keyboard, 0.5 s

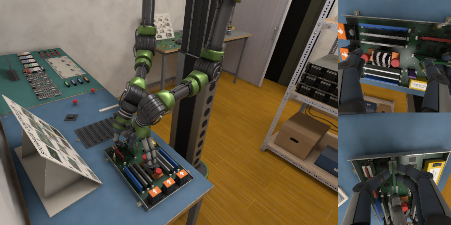R -148 658 694, 6 100 2, 75 -6 66, 8, tips 0 -16 144, 12 12 146, -12 6 145. L -70 620 599, 2 98 -20, -64 17 75, 126, tips 0 77 145, 12 -74 147, -12 -74 146. Base. Camera 702, 4 57 82, 100 -7 0

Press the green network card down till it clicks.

R> a1 x8 L> f1 s1 thumb 0 0 1
